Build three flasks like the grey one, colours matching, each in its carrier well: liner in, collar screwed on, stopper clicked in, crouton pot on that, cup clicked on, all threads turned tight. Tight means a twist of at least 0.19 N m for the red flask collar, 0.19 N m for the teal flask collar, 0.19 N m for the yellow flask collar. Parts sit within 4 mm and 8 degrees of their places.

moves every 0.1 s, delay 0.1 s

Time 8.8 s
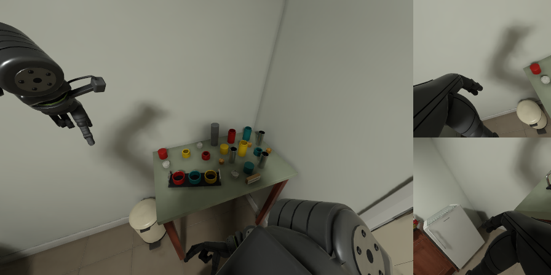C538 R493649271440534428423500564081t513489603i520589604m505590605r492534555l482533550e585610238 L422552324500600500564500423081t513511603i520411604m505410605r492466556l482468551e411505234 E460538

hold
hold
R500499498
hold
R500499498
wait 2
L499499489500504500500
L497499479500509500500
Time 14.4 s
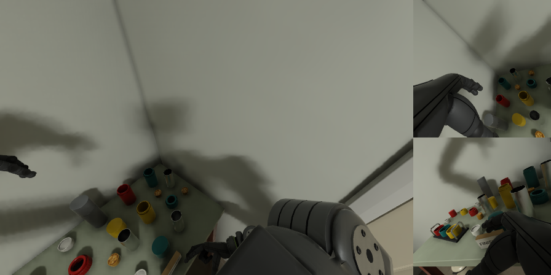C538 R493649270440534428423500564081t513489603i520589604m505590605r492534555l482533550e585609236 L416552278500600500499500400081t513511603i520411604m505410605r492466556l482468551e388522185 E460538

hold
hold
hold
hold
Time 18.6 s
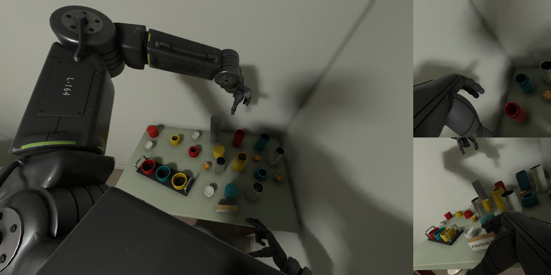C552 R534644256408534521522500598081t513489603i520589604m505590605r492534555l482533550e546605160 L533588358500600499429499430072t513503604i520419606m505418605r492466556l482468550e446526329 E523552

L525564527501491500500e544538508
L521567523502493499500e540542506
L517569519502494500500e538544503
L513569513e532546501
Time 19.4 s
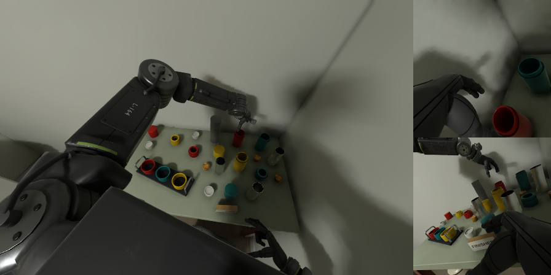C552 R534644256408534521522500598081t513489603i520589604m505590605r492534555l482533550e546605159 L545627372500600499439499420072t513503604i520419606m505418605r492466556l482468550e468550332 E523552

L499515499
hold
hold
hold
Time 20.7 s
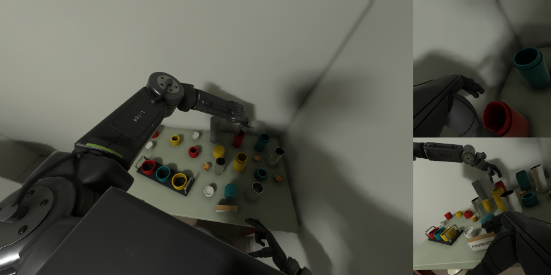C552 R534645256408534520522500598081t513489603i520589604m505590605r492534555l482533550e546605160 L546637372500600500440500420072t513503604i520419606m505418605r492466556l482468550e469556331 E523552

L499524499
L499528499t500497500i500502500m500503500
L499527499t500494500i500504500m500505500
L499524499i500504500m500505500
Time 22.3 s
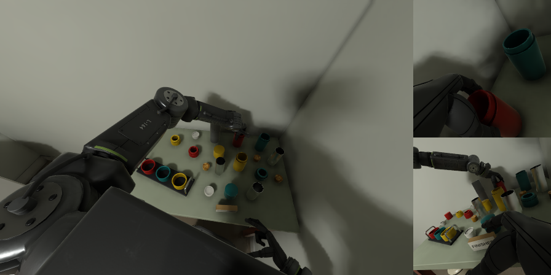C552 R534644256408534520522500598081t513489603i520589604m505590605r492534555l482533550e546605160 L546649372500600500439500421052t513492605i520428605m505428605r492466553l483467548e471566330 E523552

Lt501476496r500500498l500500498e488524497
Lr500500498l500500498e483536494
Le484540491
Lr500500498l500499498e486542488
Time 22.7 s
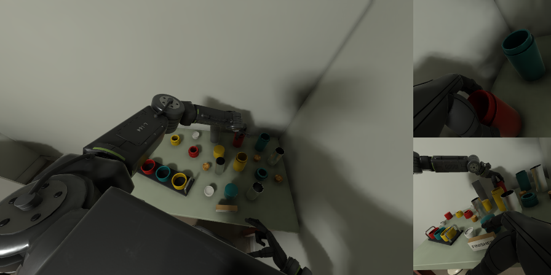C552 R534644256408534520522500598081t513489603i520589604m505590605r492534555l482533550e546605160 L546649372500600500439500421051t513492605i520429605m505429605r492467551l482467545e469571329 E523552

Le490542485
Le493542482
Lr500499498l500499499e497541480
L498500500e501540477
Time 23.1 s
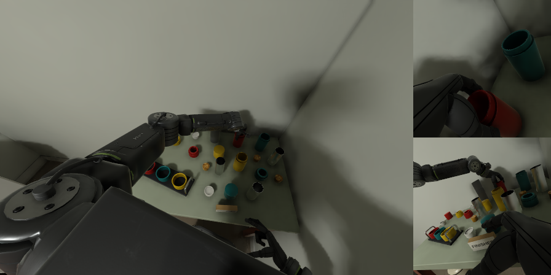C552 R534644256408534520522500598081t513489603i520589604m505590605r492534555l482533550e546605160 L546649372500600500439500421051t513492605i520429605m505429605r492467549l482466544e465583325 E523552

Le505539475
Le509537473
L498499500e513535471
Lt502476496r500499499e516530471
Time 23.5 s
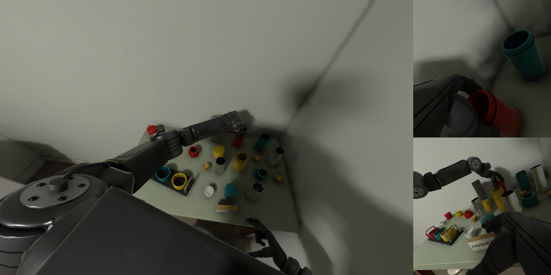C552 R534644256408534520522500598081t513489603i520589604m505590605r492534555l482533550e546605160 L546649372500600500439500421051t513492605i520429605m505429605r492466548l482465543e466595318 E523552

L498500500
hold
hold
hold
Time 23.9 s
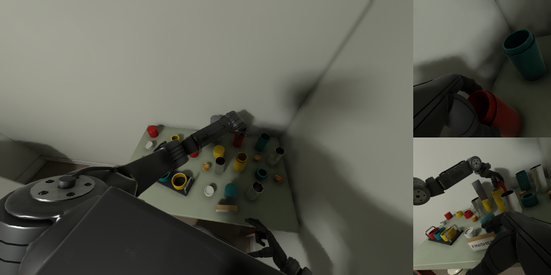C552 R534644256408534520522500598081t513489603i520589604m505590605r492534555l482533550e546605160 L546649373500600500439500421051t513492605i520429605m505429605r492465547l482465543e469602311 E523552

hold
hold
L498488499
L496476498
L490458496500501500500
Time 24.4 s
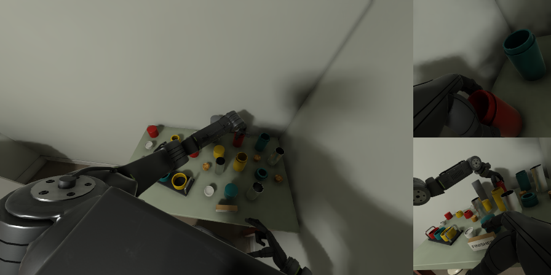C552 R534644256408534520522500598081t513489603i520589604m505590605r492534555l482533550e546605160 L545648372500600500439500421051t513492605i520429605m505429605r492465547l482465543e470603311 E523552

L482446493500502500500e473491515
L469443488500505500500e459491515
L456447484500507500500e451496509
L444460480500509500500e443502501
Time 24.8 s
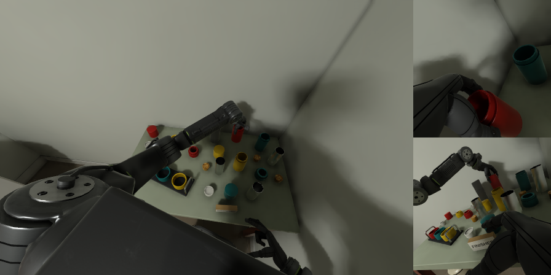C552 R534644256408534520522500598081t513489603i520589604m505590605r492534555l482533550e546605160 L540633371500600500437500422051t513492605i520429605m505429605r492465547l482465543e463601314 E523552

L435471477500510500500
L430483475500510501500
L428491474499511501500
L428496474499511501500
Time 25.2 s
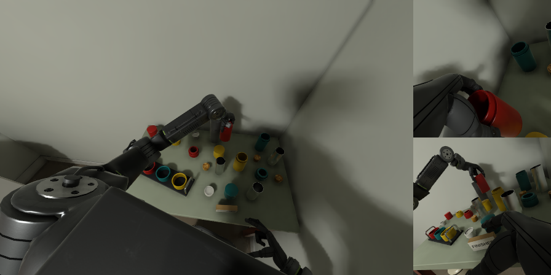C552 R534644256408534520522500598081t513489603i520589604m505590605r492534555l482533550e546605160 L521624364500600501430501428051t513492605i520429605m505429605r492465547l482465543e445602314 E523552

L427498474499511500500
L427499474499511500500
L427499473499511500500
L427499473499511501500
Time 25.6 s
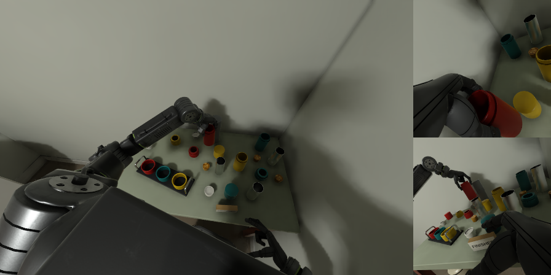C552 R534644256408534520522500598081t513489603i520589604m505590605r492534555l482533550e547605160 L500624357501600501423501437051t513492605i520429605m505429605r492465547l482465543e422600307 E523552

L427499473499511501500
L427499473499511501500
L429499474500511500500
L439498478500510500500
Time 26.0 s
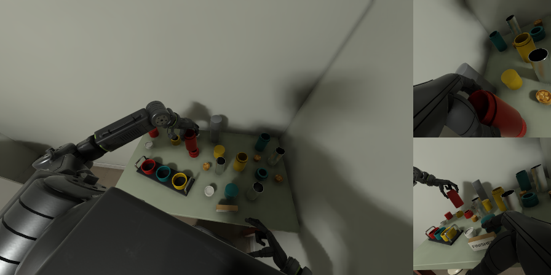C552 R534644257408534520522500598081t513489603i520589604m505590605r492534555l482533550e547605160 L480624351500600500417500444051t513492605i520429605m505429605r492465547l482465543e400589297 E523552

L452498482500508500500e463415485
L464498485499507500500e477448484
L469498487499506501500e485486475
L462499485500507501500e489525456
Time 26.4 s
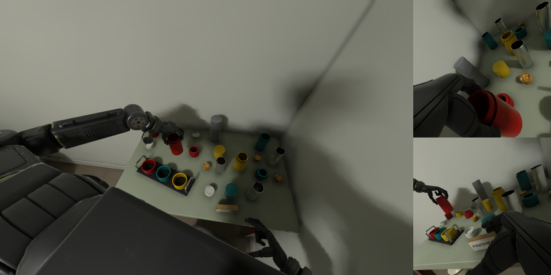C552 R534644257408534520522500598081t513489603i520589604m505590605r492534555l482533550e547605160 L462624344501600500412501453051t513492605i520429605m505429605r492465547l482465543e386565290 E523552

L448499482500508501500
L435502478500509501500
L428505475500509501500
L430512475500510501500
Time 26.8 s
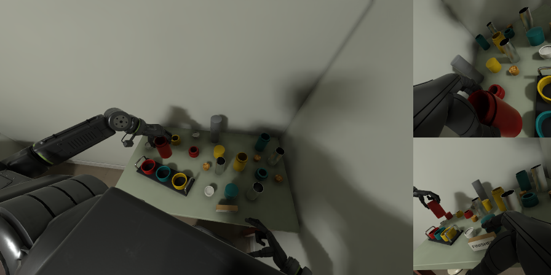C552 R534644257408534520522500598081t513489603i520589604m505590605r492534555l482533550e547605160 L450624340501600500409501460051t513492605i520429605m505429605r492465547l482465543e382574275 E523552

L435520476500509501500
L451527481499507501500
L468530488499505501500
L484524493
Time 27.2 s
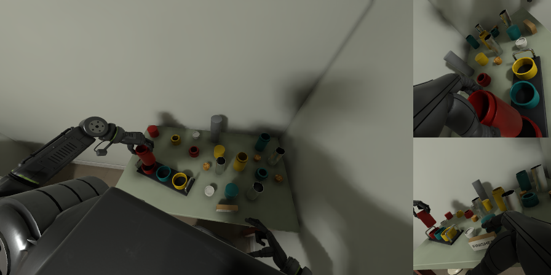C552 R535644257408534520522500598081t513489603i520589604m505590605r492534555l482533550e547605160 L429630333500600501405501469051t513492605i520429605m505429605r492465547l482465543e383582259 E523552

L494515497
hold
hold
hold
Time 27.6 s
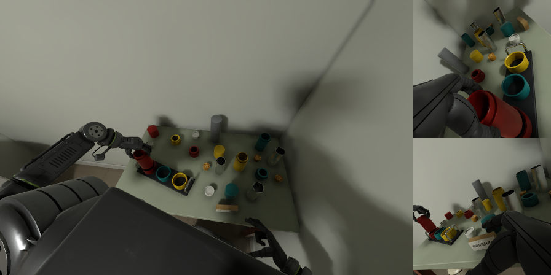C552 R534644257408534520522500598081t513489603i520589604m505590605r492534555l482533550e547605160 L426635332500600500404500471051t513492605i520429605m505429605r492465547l482465543e384583257 E523552

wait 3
L502500500
L503500501
hold
L502499500t500476496m500513497r499499500
hold
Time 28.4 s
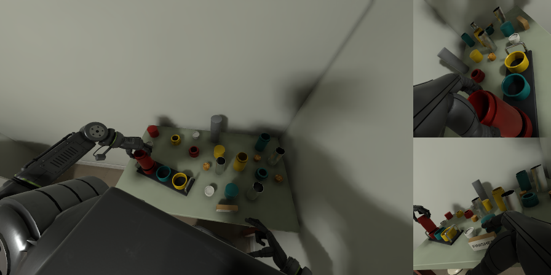C552 R534644257408534520522500598081t513489603i520589604m505590605r492534555l482533550e547605160 L426635332500600500404500471051t513492605i520429605m505429605r492465547l482465543e384583258 E523552

hold
L501500499
L501503499501500500500
L501507499
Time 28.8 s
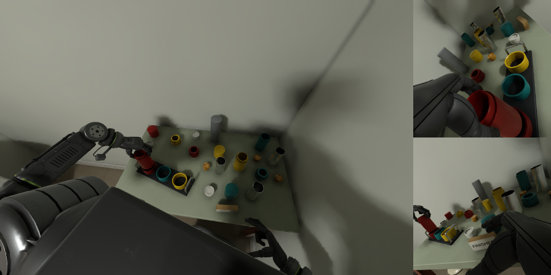C552 R534644257408534520522500598081t513489603i520589604m505590605r492534555l482533550e547605160 L426635332500600500404500471051t512492604i520429605m505429605r491464547l482465543e384583258 E523552

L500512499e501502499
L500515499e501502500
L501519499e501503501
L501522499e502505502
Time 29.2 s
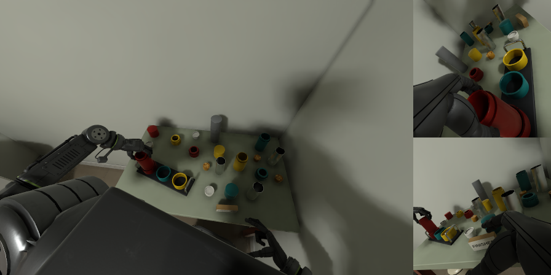C552 R534644257408534520522500598081t513489603i520589604m505590605r492534555l482533550e547605160 L426639332500600501404500471051t512492604i520429605m505429605r491464547l482465543e384584257 E523552

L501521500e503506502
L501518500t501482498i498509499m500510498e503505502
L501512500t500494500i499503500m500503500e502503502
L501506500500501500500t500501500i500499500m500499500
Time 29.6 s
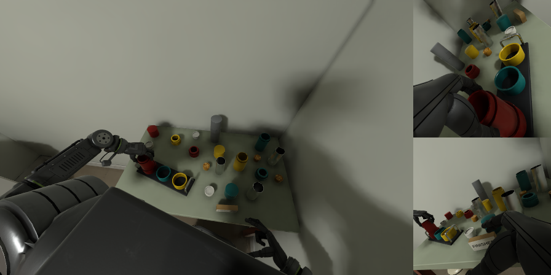C552 R535644257408534520522500598081t513489603i520589604m505590605r492534555l482533550e547605160 L426645332500600501404500471051t512493604i520429605m505429605r491464547l482465543e385586258 E523552

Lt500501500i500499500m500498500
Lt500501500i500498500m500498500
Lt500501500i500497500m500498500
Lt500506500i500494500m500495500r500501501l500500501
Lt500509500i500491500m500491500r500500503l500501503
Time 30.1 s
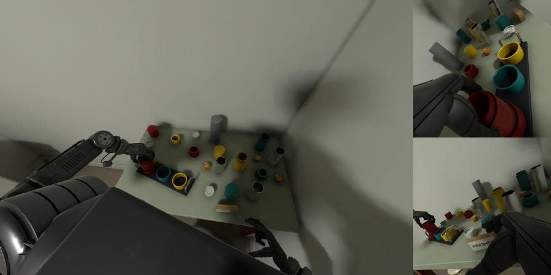C552 R534644257408534520522500598081t513489603i520589604m505590605r492534555l482533550e547605160 L426646332500600501404500471057t512495605i520426605m505426605r491464547l482465543e385586258 E523552

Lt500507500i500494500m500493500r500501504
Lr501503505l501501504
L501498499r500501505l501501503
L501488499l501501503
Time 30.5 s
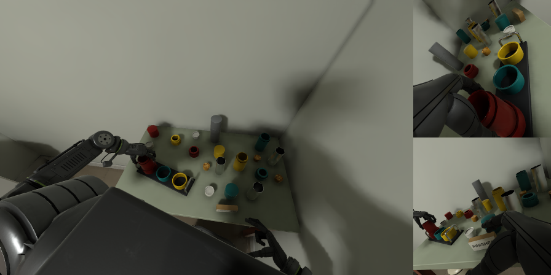C552 R534644257408534520522500598081t513489603i520589604m505590605r492534555l482533550e547605160 L426646332500600501404500471072t512503605i520418605m505419605r491465550l482466546e385586258 E523552

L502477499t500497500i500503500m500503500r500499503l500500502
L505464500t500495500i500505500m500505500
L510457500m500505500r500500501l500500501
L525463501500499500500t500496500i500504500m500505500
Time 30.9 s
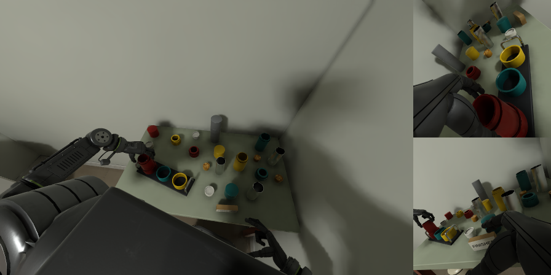C552 R534644257408534520522500598081t513489603i520589604m505590605r492534555l482533550e547605160 L426641332500600501404500471068t512501605i520421605m505421605r492466556l482467550e384585258 E523552

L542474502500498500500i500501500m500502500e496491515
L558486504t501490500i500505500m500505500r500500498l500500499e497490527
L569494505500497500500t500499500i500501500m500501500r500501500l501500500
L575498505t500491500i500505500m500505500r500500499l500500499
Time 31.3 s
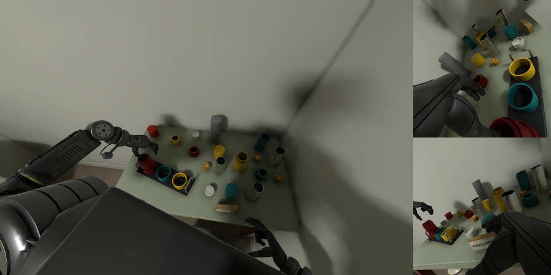C552 R534644257408534521522500598081t513489603i520589604m505590605r492534555l482533550e547605160 L436632333499600501405500470058t512496605i520425605m505425605r492466555l482467550e383581261 E523552

L578499504500497499500t500503500i500499500m500498500r500500501l500500501
L578499503500497499500e512490560
L576499503500497499500e523514552
L575499504501497499500
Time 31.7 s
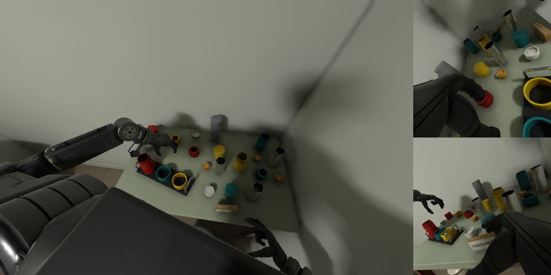C552 R534644257408534521522500598081t513489603i520589604m505590605r492534555l482533550e547605160 L456631334499600500405499468053t513492605i520427605m505427605r492466555l482467550e384577278 E523552

L577499504501497499500
L579499504501497499500
L581498504
L581497505501497499500
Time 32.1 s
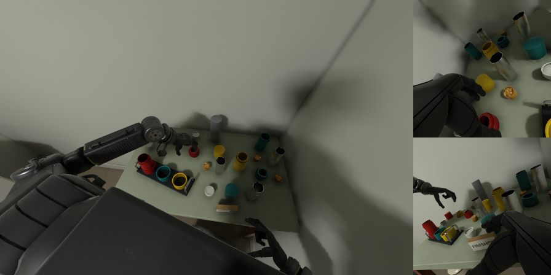C552 R534644257408534521522500598081t513489603i520589604m505590605r492534555l482533550e547605160 L481632335499600500407499464058t513496605i520426605m505425605r492466556l482467550e396591289 E523552

L581497504e569533535
L580498504501497499500e565518539
L579498503e563506541
L577499504500497500500e564502537
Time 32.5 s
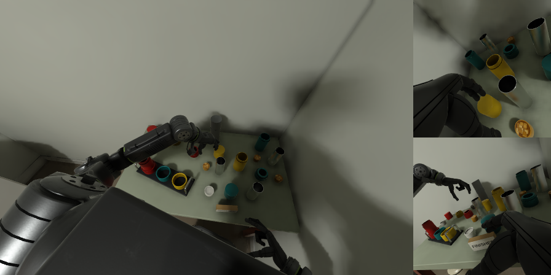C552 R534644257408534521522500598081t513489603i520589604m505590605r492534555l482533550e547605160 L504631336500600500408500461058t513496605i520426605m505425605r492466556l482467550e417604299 E523552

L577499504500497500500e566498533
L577499504e568495528
L577499503501497499500e570496521
L577499503501497499500
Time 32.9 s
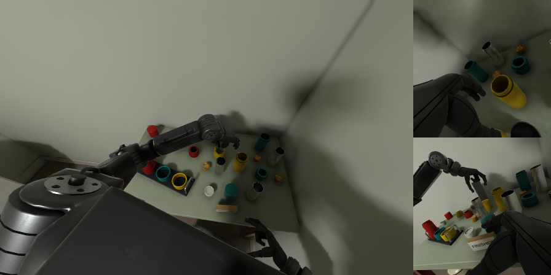C552 R534644257408534521522500598081t513489603i520589604m505590605r492534555l482533550e547605160 L528631338499600500409499459058t513496605i520426605m505425605r492466556l482467550e436604310 E523552

L576499503501497499500
L576499503e573488507
L576499503500497500500e572480506
L576499503501497499500e573476502
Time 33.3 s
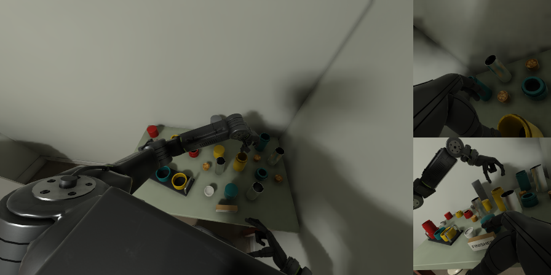C552 R534644257408534521522500598081t513489603i520589604m505590605r492534555l482533550e546605160 L548631339500600500410500456058t513496605i520426605m505425605r492466556l482467550e458602314 E523552

L576499504501497499500
L574500504501497499500e574470490
L569502503e571463489
L554507502500498499500e557464490
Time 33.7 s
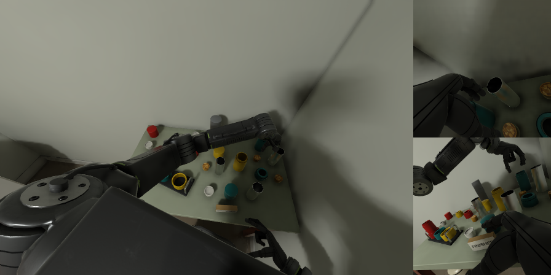C552 R534644256408534521522500598081t513489603i520589604m505590605r492534555l482533550e546605160 L574631340499600500411499454058t513496605i520426605m505425605r492466556l482467550e481595313 E523552

L537511502501498499500e541472491
L519510502e523483494
L507507502
hold
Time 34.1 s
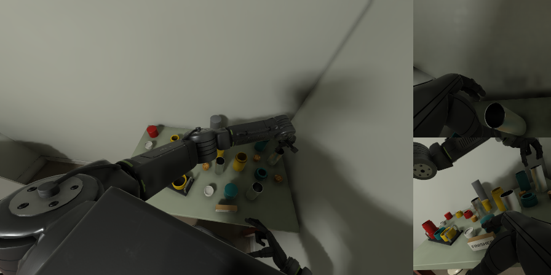C552 R534644256408534521522500598081t513489603i520589604m505590605r492534555l482533550e546605160 L588634341499600500412499452058t513496605i520426605m505425605r492466556l482467550e495585311 E523552

hold
hold
hold
hold
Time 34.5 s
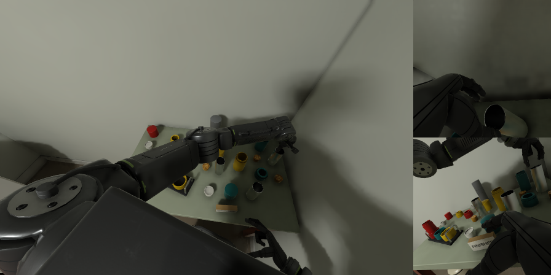C552 R534644256408534520522500598081t513489603i520589604m505590605r492534555l482533550e546605160 L589635341500600500413500452058t513496605i520426605m505425605r492466556l482467550e496584310 E523552

hold
L497499499
L496499499
hold
hold
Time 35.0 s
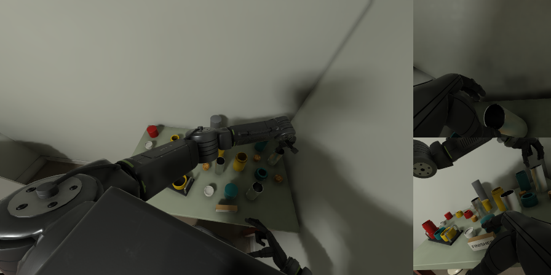C552 R534644256408534520522500598081t513489603i520589604m505590605r492534555l482533550e546605160 L589635341500600500413500452058t513496605i520426605m505425605r492466556l482467550e496585311 E523552

hold
L498507499
L498514499t500498500i500502500m500503500e502498500
L498520499t500496500i500505500m500505500e504497499
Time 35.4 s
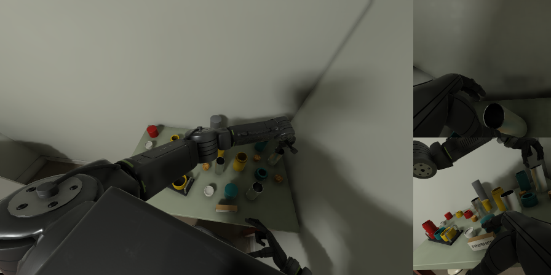C552 R534644256408534520522500598081t513489603i520589604m505590605r492534555l482533550e546605160 L588636341500600500413500452058t513496605i520426605m505425605r492466556l482467550e496585311 E523552

L499520500e505495499
L499515500t500496500i500505500m500505500e504495499
L499508500500501500500t500496500i500505500m500505500e503496500
L498503500i500505500m500505500e501496501
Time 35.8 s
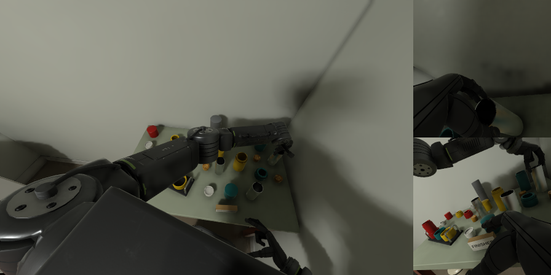C552 R534644256408534520522500598081t513489603i520589604m505590605r492534555l482533550e546605160 L589642341500600500412500452048t513491605i520431605m505431605r492466556l482467550e497584310 E523552

Lt500496500i500505500m500505500
Lt500496500i500505500m501505500
Lt500496500i500505500m501505500
Lt500498500i500501500m500501500
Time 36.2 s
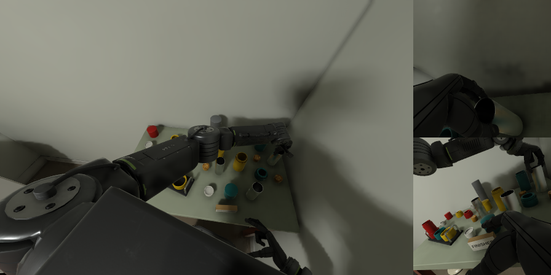C552 R534644256408534520522500598081t513489603i520589604m505590605r492534555l482533550e546605160 L588642341500600500412500452040t513489605i520437606m505436605r492466556l482467550e497583311 E523552

Lt500491499i499503499m500503499r500500498l501500498
Lt501485498i499505499m499505498
Lt501484497i499507499m500506498r500500497
L499497500t501483497i499509499m500508498l501500498
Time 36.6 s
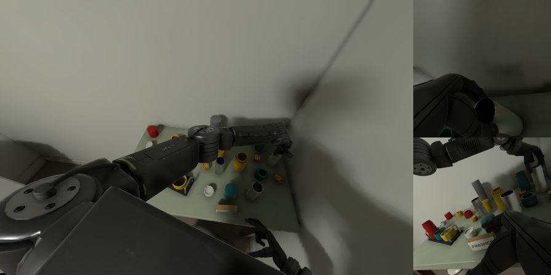C552 R534644256408534520522500598081t513489603i520589604m505590605r492534555l482533550e546605160 L588642341500600500412500452038t513487605i520437605m505437605r492466554l482467549e497583311 E523552

L498487499t501484497m500509498r500500498
L496473499r500500498l500500498e491486515
L489456499i499509498r500500498l500500498e481477526
L480443499e471468534
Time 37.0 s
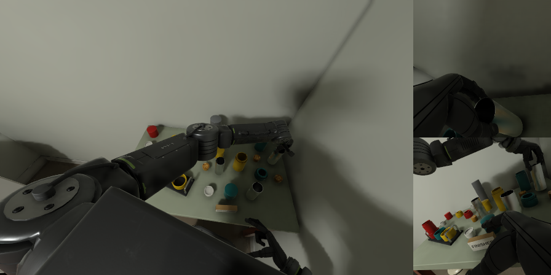C552 R534644256408534520522500598081t513489603i520589604m505590605r492534555l482533550e546605160 L588638341500600500412500452037t513487605i520437606m505437605r492466552l482467547e496582312 E523552

L466438499m500508498r500500498l500500498
L454440498
L441449497
L433459496r500499498l500499499
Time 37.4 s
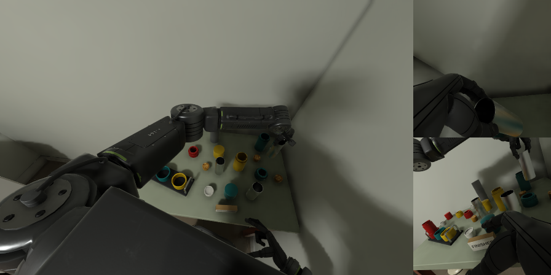C552 R534644256408534520522500598081t513489603i520589604m505590605r492534555l482533550e546605160 L579621341500600501412501452037t513487605i520438605m505437605r492466550l482467545e485573322 E523552

L426469496
L423476496
L422481497e425491510
L425483497e427489505
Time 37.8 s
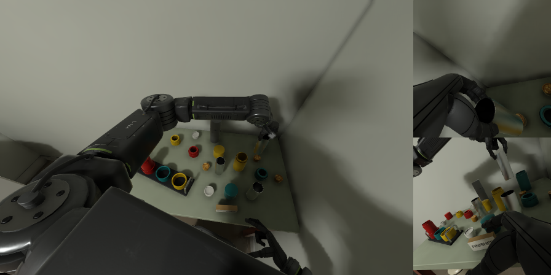C552 R534644256408534520522500598081t513489603i520589604m505590605r492534555l482533550e546605160 L558611340501600501412501452037t513487605i520438605m505437605r492466548l482466544e464570330 E523552

L435486497r500499499l500499499
L449489497
L468493497
L483496498
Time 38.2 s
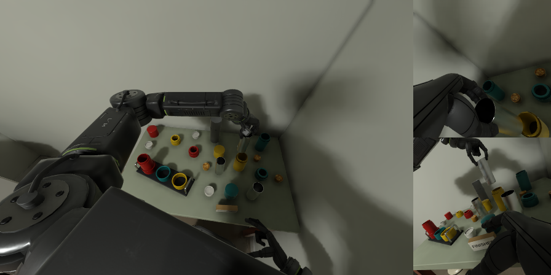C552 R534644256408534520522500598081t513489603i520589604m505590605r492534555l482533550e547605160 L539607340501600501412501452037t513487605i520438605m505437605r492465547l482465543e445567331 E523552

hold
hold
hold
hold
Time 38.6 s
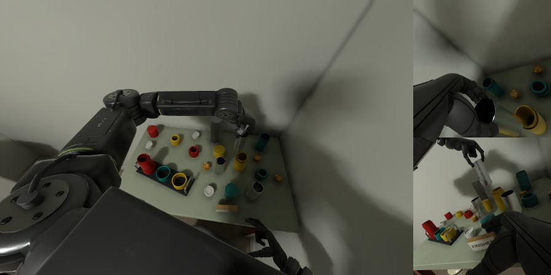C552 R534644256408534520522500598081t513489603i520589604m505590605r492534555l482533550e547605160 L537607340500600500412500452037t513487605i520438605m505437605r492465547l482465543e441567331 E523552

B500501501
B498505508
B494514522
B490525539
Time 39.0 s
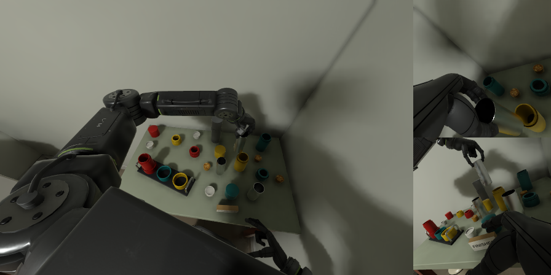C552 R534644256408534520522500598081t513489603i520589604m505590605r492534555l482533550e546605159 L536607339500600500412500452037t513487605i520438605m505437605r492465547l482465543e441567331 E523552

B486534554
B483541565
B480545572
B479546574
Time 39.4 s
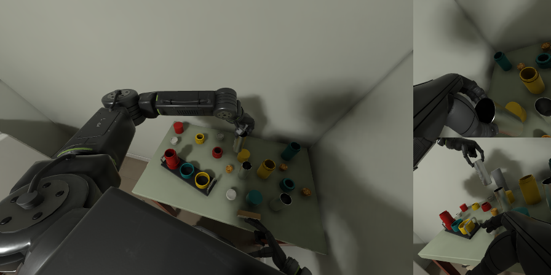C552 R534644256408534520522500598081t513489603i520589604m505590605r492534555l482533550e547604157 L536607339500600500412500452037t513487605i520438605m505437605r492465547l482465543e445567331 E523552

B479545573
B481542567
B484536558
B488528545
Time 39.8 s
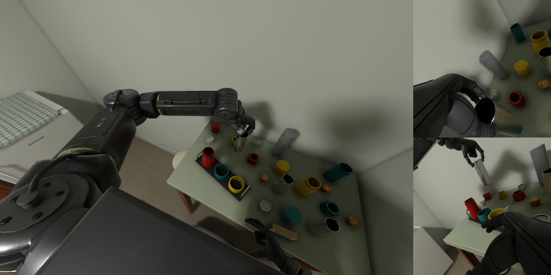C552 R534644256408534520522500598081t513489603i520589604m505590605r492534555l482533550e548604158 L537607339500600500412500452037t513487605i520438605m505437605r492465547l482465543e446567331 E523552

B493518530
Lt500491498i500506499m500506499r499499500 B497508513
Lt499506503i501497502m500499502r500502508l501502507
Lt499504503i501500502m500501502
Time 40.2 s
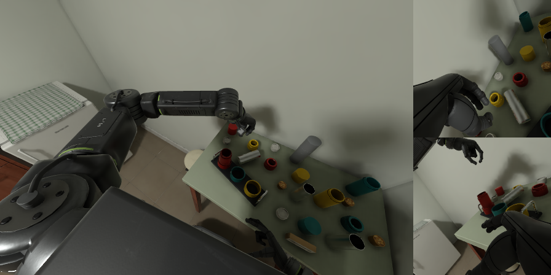C552 R535644256408534520522500598081t513489603i520589604m505590605r492534555l482533550e549605160 L538607339500600500412500452011t514470602i519447604m505447603r492464547l482465543e443567331 E523552

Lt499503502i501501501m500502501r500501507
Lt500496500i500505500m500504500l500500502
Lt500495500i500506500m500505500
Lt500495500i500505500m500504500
